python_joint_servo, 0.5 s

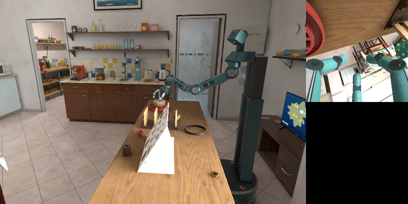R joints 8 54 65 -8 -101 -62, 740 -41 147, 62 37 -69, 29 71 64, 43, tips 0 -30 152, 26 15 152, -26 15 152. Torso joints 630. Base. Camera 503 1736 635, 15 -95 -28, -99 -15 0
arm.servo_j([0.142, 0.945, 1.141, -0.132, -1.765, -1.085])
arm.gripper.move(0.043)
arm.move_thumb(0.000, -0.030, 0.152)
arm.move_index(0.026, 0.015, 0.152)
arm.move_middle(-0.026, 0.015, 0.152)
torso.move(0.630)
base.move(0.000, 0.000, 0.000)

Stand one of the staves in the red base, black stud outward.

arm.servo_j([0.053, 0.745, 1.374, 0.120, -1.934, -0.037])
arm.gripper.move(0.044)
arm.move_index(0.027, 0.016, 0.152)
